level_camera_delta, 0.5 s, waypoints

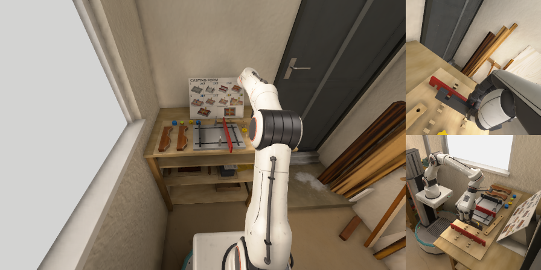R 353 479 703, 0 100 1, 100 -1 5, 4, tips 21 54 176, 34 78 179, 8 79 178, -14 60 80, -31 59 73. Camera 601, 0 65 76, 100 0 0

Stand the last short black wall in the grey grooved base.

R367505471499500501496t504532487i496482493m499486493r500500500l501500500
